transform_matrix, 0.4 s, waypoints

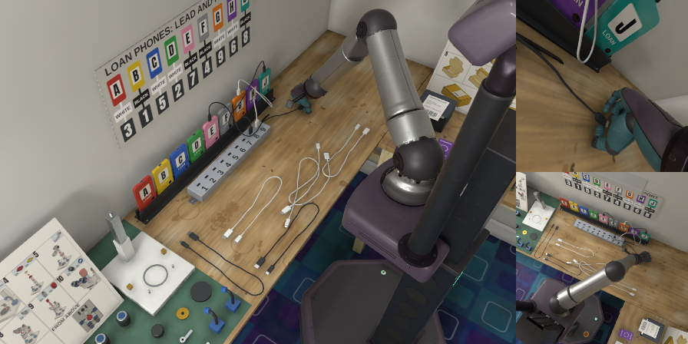R 608 -258 -3, -7 -25 -96, 97 -25 0, 14, tips 17 26 106, 17 67 107, 6 43 74, -10 40 66, -22 39 60. Base. Camera -175 811 1168, 45 -47 -76, -72 -69 0
matrix: 0.245 0.967 -0.065 0.608 0.933 -0.253 -0.254 -0.258 -0.262 0.001 -0.965 -0.003; gripper: 0.014; thumb: 0.017 0.026 0.106; index: 0.017 0.067 0.107; middle: 0.006 0.043 0.074; ring: -0.010 0.040 0.066; little: -0.022 0.039 0.060
base: 0.000 0.000 0.000

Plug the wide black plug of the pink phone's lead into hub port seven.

matrix: 0.244 0.967 -0.067 0.608 0.934 -0.253 -0.253 -0.257 -0.261 -0.001 -0.965 -0.004; gripper: 0.007; thumb: 0.017 0.031 0.106; index: 0.017 0.063 0.108; middle: 0.006 0.044 0.075; little: -0.021 0.039 0.060
